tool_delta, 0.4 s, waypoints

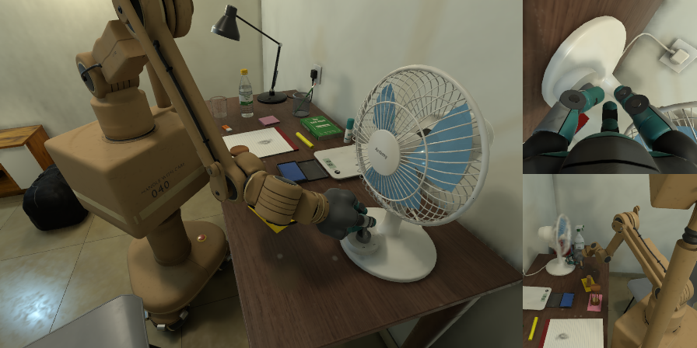R 204 412 383, 84 49 21, 48 -87 12, 16, tips 0 -20 120, 16 9 123, -15 9 123. Camera 495, -2 59 80, 100 3 0

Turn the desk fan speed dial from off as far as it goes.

R502503456500500500506t500497500i506503498m494504498
